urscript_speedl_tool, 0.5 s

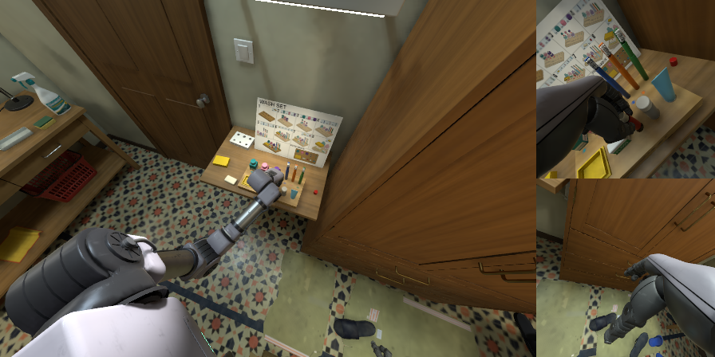R 310 772 -224, 0 100 0, 71 0 70, 96, tips 15 -12 123, 26 105 124, 5 106 125, -16 106 122, -40 102 103. L 41 773 404, 1 100 1, -57 1 -82, 11, tips 15 -32 124, 21 -59 125, 5 -58 125, -12 -42 56, -28 -39 51. Base. Head 45 60. Camera 856, 0 87 50, 100 0 0

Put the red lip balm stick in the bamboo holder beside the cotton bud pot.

speedl(in_tool([0.000, 0.000, 0.000, 0.00, 0.00, 0.00]), a=5) # right
rq_move(0) # right
set_thumb([0.000, 0.000, 0.000]) # right
set_index([0.000, 0.000, 0.000]) # right
set_middle([0.000, 0.000, 0.000]) # right
set_ring([0.000, 0.000, 0.000]) # right
set_little([0.000, 0.000, 0.000]) # right
speedl(in_tool([-0.001, 0.000, 0.007, 0.01, 0.01, 0.00]), a=5) # left
rq_move(255) # left
set_thumb([0.000, 0.000, 0.000]) # left
set_index([0.000, 0.000, 0.000]) # left
set_middle([0.000, 0.000, 0.000]) # left
set_ring([0.000, 0.000, 0.000]) # left
set_little([0.000, 0.000, 0.000]) # left
set_base([0.000, 0.000, 0.000])
set_head([0.00, 0.00])
